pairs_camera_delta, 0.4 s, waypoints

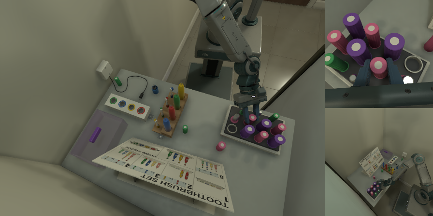R 371 45 700, 26 90 34, -96 27 1, 29. Camera 775, -11 -42 -90

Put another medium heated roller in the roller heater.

position x=+0 y=+1 z=+1 rotation rx=+0.7 ry=+0.0 rz=-0.1 grip=+15
